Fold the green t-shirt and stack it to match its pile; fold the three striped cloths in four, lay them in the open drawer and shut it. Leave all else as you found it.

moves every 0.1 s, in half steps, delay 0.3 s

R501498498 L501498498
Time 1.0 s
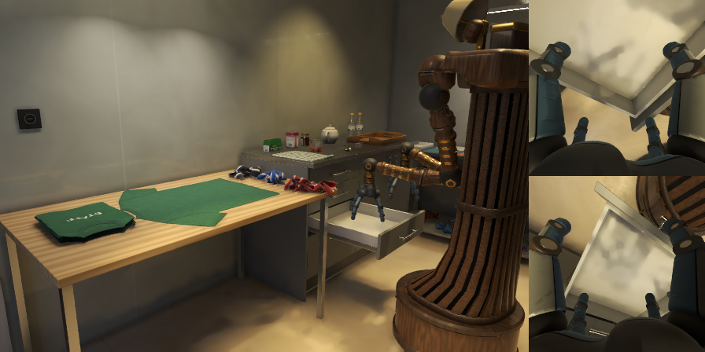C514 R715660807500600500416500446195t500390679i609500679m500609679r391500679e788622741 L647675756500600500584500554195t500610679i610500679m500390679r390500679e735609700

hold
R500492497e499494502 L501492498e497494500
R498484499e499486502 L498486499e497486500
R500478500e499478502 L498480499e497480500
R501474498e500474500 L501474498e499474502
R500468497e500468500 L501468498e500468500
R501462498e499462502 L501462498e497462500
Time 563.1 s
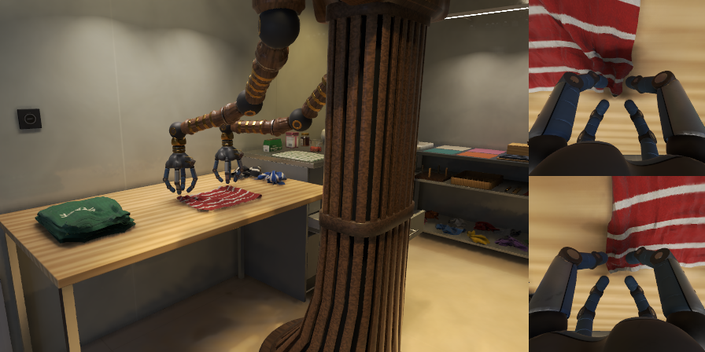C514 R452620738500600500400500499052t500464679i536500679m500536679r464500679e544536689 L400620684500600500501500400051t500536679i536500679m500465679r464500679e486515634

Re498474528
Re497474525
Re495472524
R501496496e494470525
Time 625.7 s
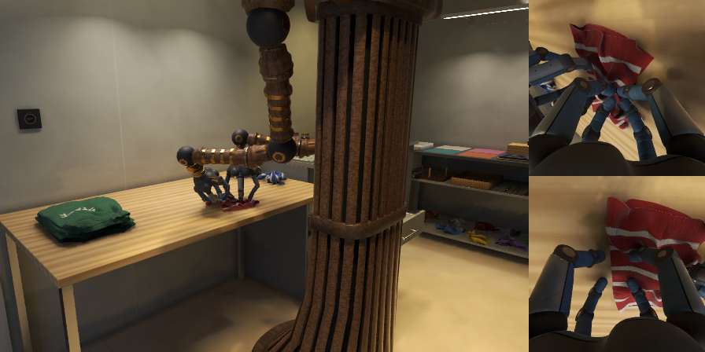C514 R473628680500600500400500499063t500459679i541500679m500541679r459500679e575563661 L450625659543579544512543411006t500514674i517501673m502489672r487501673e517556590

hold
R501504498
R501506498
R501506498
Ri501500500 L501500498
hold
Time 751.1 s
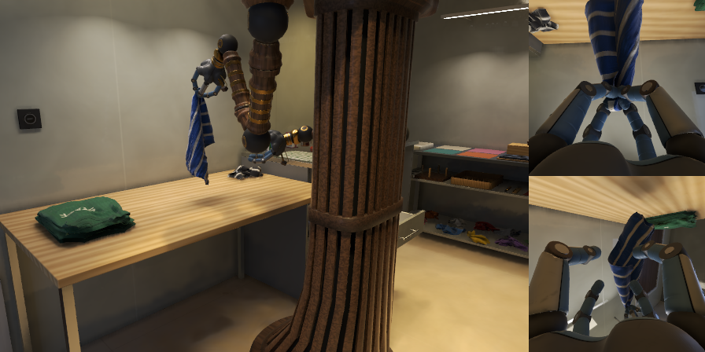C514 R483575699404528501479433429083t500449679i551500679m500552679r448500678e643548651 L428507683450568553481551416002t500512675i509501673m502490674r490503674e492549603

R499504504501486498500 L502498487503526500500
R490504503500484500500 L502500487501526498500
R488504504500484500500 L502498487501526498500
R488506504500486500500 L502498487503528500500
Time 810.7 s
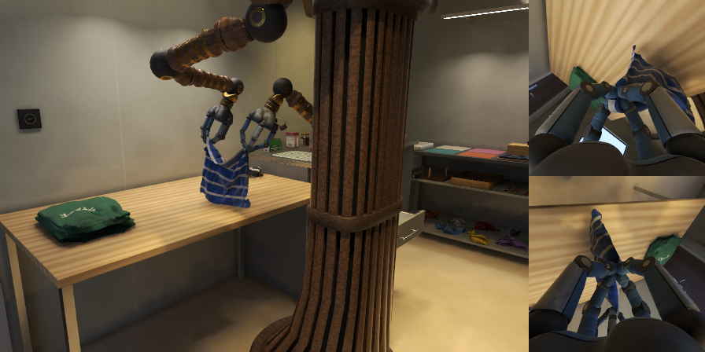C514 R485563631451587490413451501001t500489673i510500672m498509672r490498672e603561653 L436562679457589485569544558001t500511675i509501673m501490674r490503674e410480605

R482540463494496481500 L477540467491514481500e482516460
R481540464496496482500 L477540467491512481500e483516461
R480536469496498488500 L479536471495508487500e487516466
R480532473497500493500 L479532475497502493500e490516469
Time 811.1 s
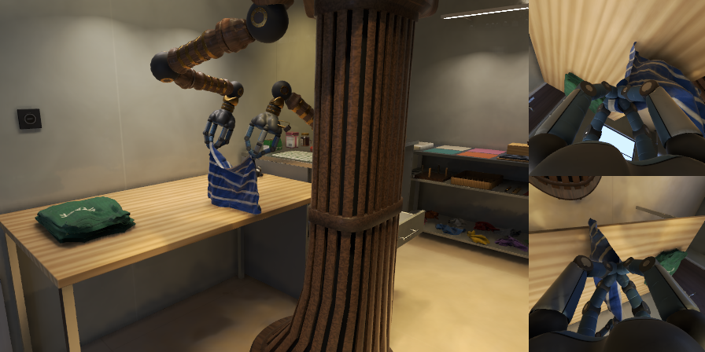C514 R490569626463591483407463502001t500489673i510500672m498509672r490498672e601562652 L439568675464592482579540547001t500511675i509501673m501490674r490503674e409483602

R480532476498500496500 L480532476e492516473
R479532478500500497500 L480532476500500497500e492514473
R479532478500500497500 L479530475499500494500e492514473
R479530475500498497500 L477530474e492512473
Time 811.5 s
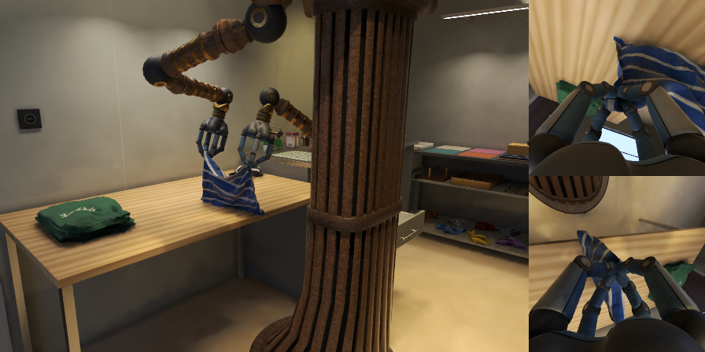C514 R485578619473594480404472502001t500489673i510500672m498509672r490498672e594564646 L434577669472594479585534540001t500511675i509501673m502490674r490503674e406487594

R479532475500498497500 L477532474500498497500e494514474
R479532475500500497500 L479532475500498497500e496514475
R479530475498500496500 L479532478498500496500
R480530476 L479530478500500497500
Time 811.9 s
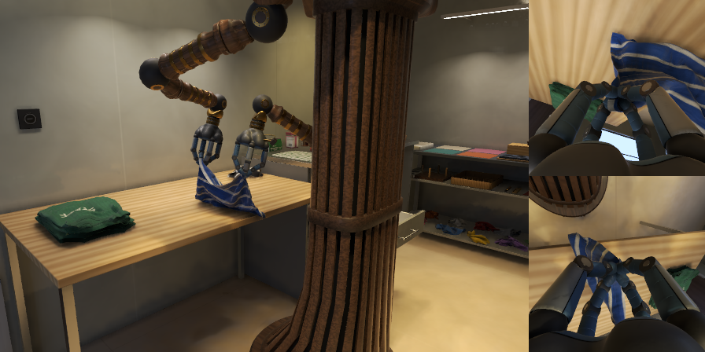C514 R480585613476595479403475501001t500489673i510500672m498509672r490498672e590564643 L429585663475594479586532540001t500511675i509501673m502490674r490503674e404490588

R477532474501500498500 L477532474502500497500
R474534471 L475534470502500497500
R473534469501500498500 L472534468e494510467
R473534469501500498500 L472532470503500500500e493506468
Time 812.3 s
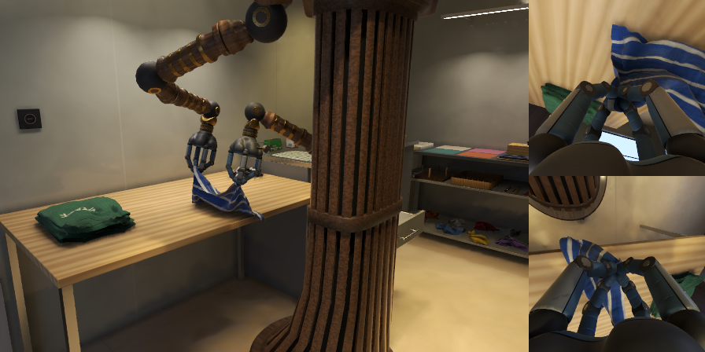C514 R475593608479595478402478501001t500489673i510500672m498509672r490498672e586564639 L424592658478595478587530540001t500511675i509501673m502490674r490502674e404493582

R474534471504500498500 L472532470504500498500e495510465
R474534471 L475534470502500497500e497512466
R474534471503500500500 L475534470502500497500
R477530474 L476530471
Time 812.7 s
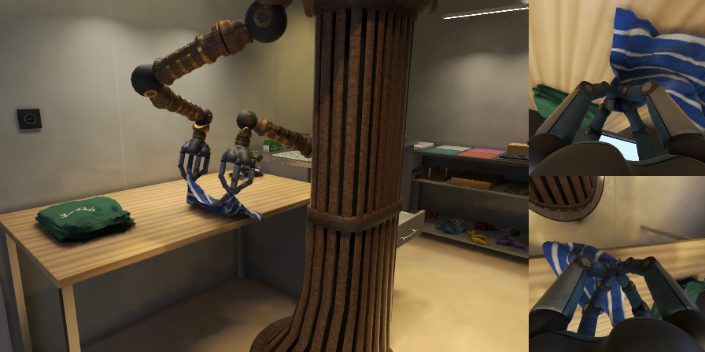C514 R468601601481596479402480501001t500489673i510500672m498509672r490498672e580564634 L417600651480596479587527541001t500511675i509501673m502490674r490502674e402495573

R487516484 L486516482
R499504494
R504498501500500500500
hold
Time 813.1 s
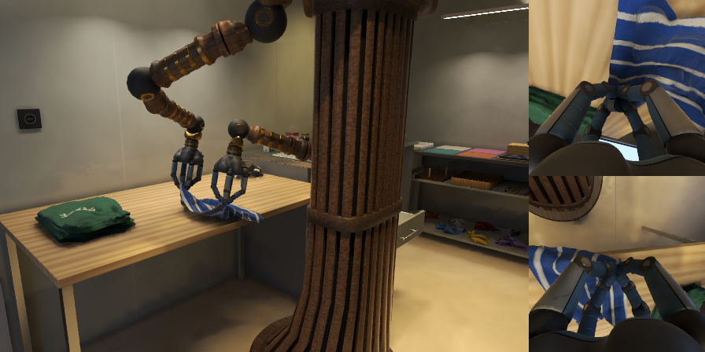C514 R462609595482597481402482500001t500489673i510500672m498509672r490498672e574564628 L411608645482596481588525541001t500511675i509501673m502490674r490502674e402498566

hold
hold
hold
R500498500 L503500500
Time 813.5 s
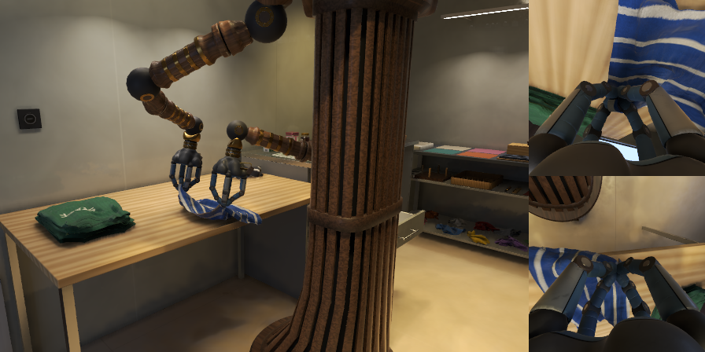C514 R462610594482597481402482500001t500489673i510500672m498509672r490498672e574564628 L410609644482596481588525541001t500511675i509501673m502490674r490502674e402498565

L502500501
hold
hold
hold
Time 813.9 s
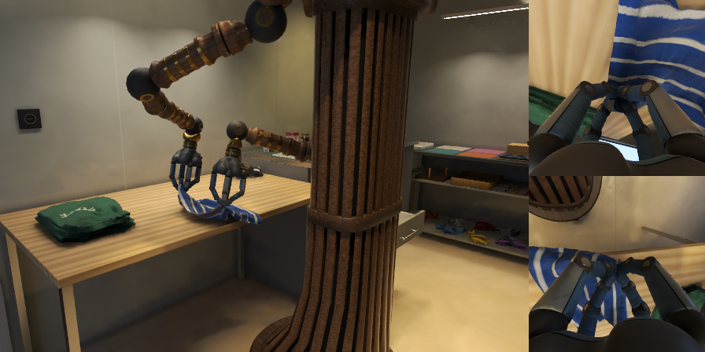C514 R461610594482597481402482500001t500489673i510500672m498509672r490498672e574564628 L410609644482596481588525541001t500511675i509501673m502490674r490502674e402498565

R512492511495500507500 L510490507495500507500
R522486521489500512500 L517484517489500512500
R528484527485500514500 L521482522485500514500
R526484526485500514500 L521482522485500514500e515490569
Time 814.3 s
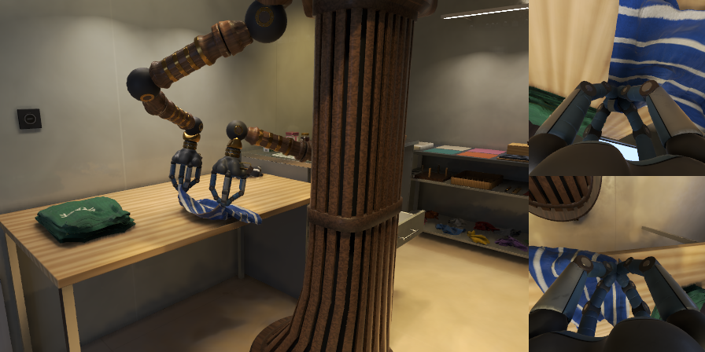C514 R461609594482596481402481500001t500489673i510500672m498509672r490498672e574564628 L410609644481596480587525541001t500511675i509501673m502490674r490502674e402498565

R523484523485500514500 L519482521487500515500
R522486521485500514500 L519486518485500514500
R524498522486500512500e552494551 L519498518486500512500
R524512525487500511500 L522512521489500512500
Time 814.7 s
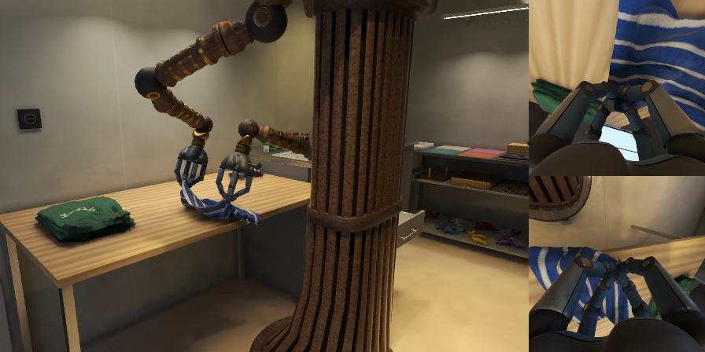C514 R466606600472592471404471503001t500489673i510500672m498509672r490498672e584565638 L414605649471591471584538538001t500511675i509501673m502490674r490503674e404497578

R524518525489500512500 L523518523489500512500
R524520525488500514500 L523518523489500512500
R525520523486500512500 L522518521489500512500
R525520523487500511500 L522518521489500512500e548514561
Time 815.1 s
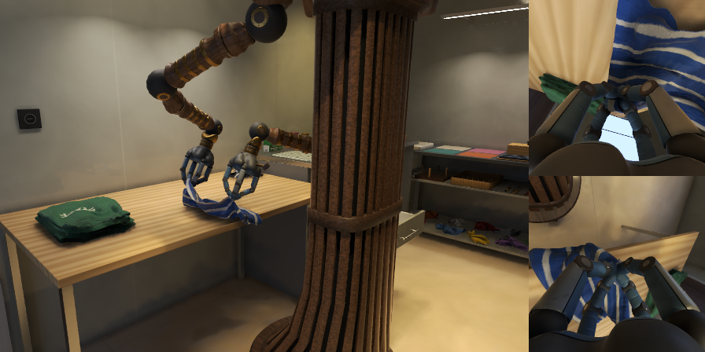C514 R470606605464585463407463506001t500489673i510500672m498509672r490498672e596563648 L417606653463585462580550534001t500511675i509501673m502490674r490503674e410498591

R524520522489500512500 L522518521489502512500
R522520521489500512500 L521518522490502510500
R521520522490500510500 L521518519491500509500
R521520522491500509500 L521518519491500509500
